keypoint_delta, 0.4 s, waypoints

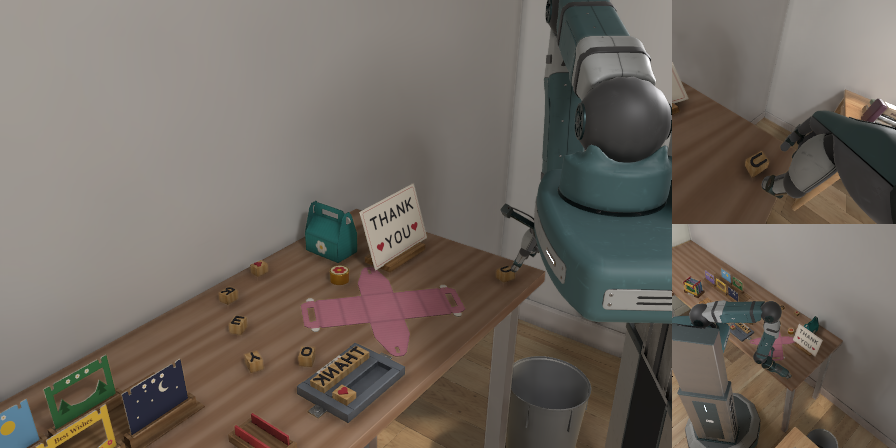R 374 751 1299, -34 91 23, 56 0 83, 29, tips 15 17 125, 15 77 125, 6 43 74. Base. Camera 811, -1 45 89, 100 3 0

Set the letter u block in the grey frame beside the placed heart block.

R492528503473484525486484527t500501500i500499500m500500500 B500500500
